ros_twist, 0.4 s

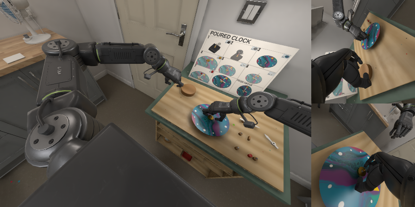R 476 -30 47, 0 -2 -100, -10 100 -2, 20, tips 14 17 91, 14 63 91, 5 36 62, -8 34 55, -18 33 50. L 493 203 121, 33 0 -95, -17 98 -6, 18, tips 14 -18 90, 14 -61 91, 5 -37 62, -8 -34 55, -18 -33 50. Base. Camera 113 43 503, 48 35 -80, 59 -81 0

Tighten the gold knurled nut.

right_twist: {linear: {x: -0.002, y: 0.004, z: -0.010}, angular: {x: 0.02, y: 0.01, z: 1.13}}
right_gripper: {position: 0.013}
right_thumb: {thumb_x: 0.003, thumb_y: 0.013, thumb_z: 0.000}
right_index: {index_x: 0.002, index_y: -0.012, index_z: 0.000}
right_middle: {middle_x: 0.000, middle_y: 0.000, middle_z: 0.000}
right_ring: {ring_x: 0.000, ring_y: 0.000, ring_z: 0.000}
right_little: {little_x: 0.000, little_y: 0.000, little_z: 0.000}
left_twist: {linear: {x: 0.000, y: 0.002, z: -0.001}, angular: {x: 0.00, y: 0.00, z: 0.00}}
left_gripper: {position: 0.018}
left_thumb: {thumb_x: 0.000, thumb_y: 0.000, thumb_z: 0.000}
left_index: {index_x: 0.000, index_y: 0.000, index_z: 0.000}
left_middle: {middle_x: 0.000, middle_y: 0.000, middle_z: 0.000}
left_ring: {ring_x: 0.000, ring_y: 0.000, ring_z: 0.000}
left_little: {little_x: 0.000, little_y: 0.000, little_z: 0.000}
cmd_vel: {linear: {x: 0.000, y: 0.000}, angular: {z: 0.000}}
